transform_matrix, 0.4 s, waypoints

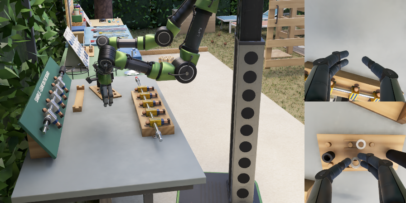R 645 -108 870, 12 2 -99, 61 -79 6, 18, tips 0 -18 145, 12 14 145, -12 19 147. L 543 302 925, 0 1 -100, 50 -87 -1, 31, tips 0 25 145, 12 -24 147, -12 -23 147. Base. Camera 121 1870 1514, 12 -93 -35, -99 -12 -3
right matrix: 0.780 0.613 0.124 0.645 0.616 -0.788 0.022 -0.108 0.111 0.060 -0.992 0.870; gripper: 0.018; thumb: 0.000 -0.018 0.145; index: 0.012 0.014 0.145; middle: -0.012 0.019 0.147
left matrix: 0.869 0.495 -0.003 0.543 0.495 -0.869 0.005 0.302 0.000 -0.006 -1.000 0.925; gripper: 0.031; thumb: 0.000 0.025 0.145; index: 0.012 -0.024 0.147; middle: -0.012 -0.023 0.147
base: 0.000 0.000 0.000

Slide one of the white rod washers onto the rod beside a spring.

right matrix: 0.932 0.362 -0.022 0.619 0.360 -0.913 0.190 -0.135 0.049 -0.185 -0.981 0.890; gripper: 0.003; thumb: 0.000 -0.015 0.143; index: 0.012 0.014 0.146; middle: -0.012 0.013 0.145
left matrix: 0.869 0.495 -0.002 0.543 0.495 -0.869 0.007 0.302 0.001 -0.007 -1.000 0.925; thumb: 0.000 0.024 0.145; index: 0.012 -0.023 0.146; middle: -0.012 -0.024 0.147
